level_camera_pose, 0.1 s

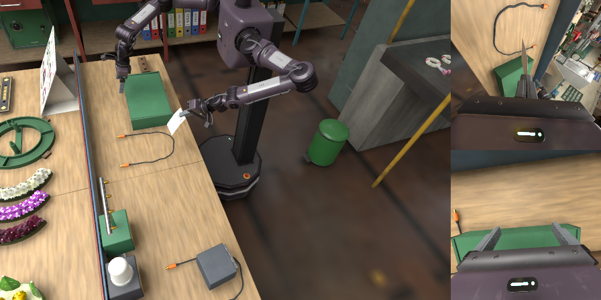R -463 1052 1296, -25 97 -8, -33 0 94, 110. L -104 978 1017, -78 60 20, -63 -72 -29, 0. Base. Camera 1187, 7 76 64, 100 -9 0
R384763574475597492467500594110 L474744504422560520437428471000 B500500500

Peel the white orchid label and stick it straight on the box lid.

R384763574475597492467499594110 L466745515423560520437428472000
